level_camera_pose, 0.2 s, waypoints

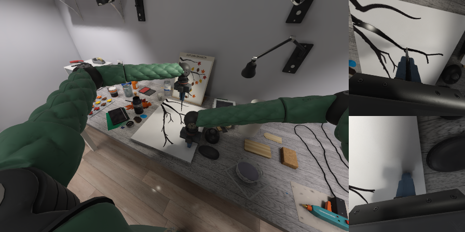R 88 610 429, 0 100 0, 91 0 -41, 0. L 55 489 745, -1 100 0, 89 0 -46, 7. Base. Head 21 41. Camera 1399, 0 66 75, 100 0 0
R522653357500600500591500459000 L514622436499600500589500454007 B500500500 E500500

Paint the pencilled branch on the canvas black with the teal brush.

L514622436499600500589500454000
